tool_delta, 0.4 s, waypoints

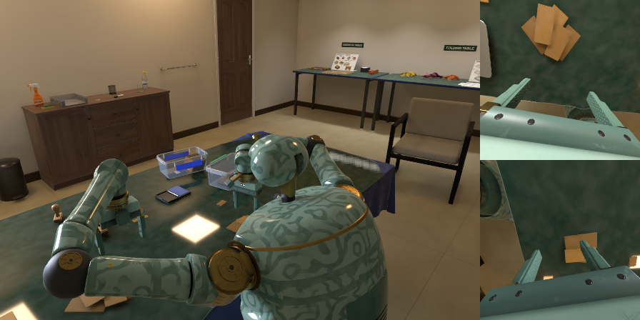R 16 640 1094, 0 100 0, -85 0 53, 75. L -343 568 790, 0 100 0, 75 0 66, 110. Base. Camera 800, -1 38 93, 100 1 0

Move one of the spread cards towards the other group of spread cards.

R461523537500500574500 L500500500 B500500500
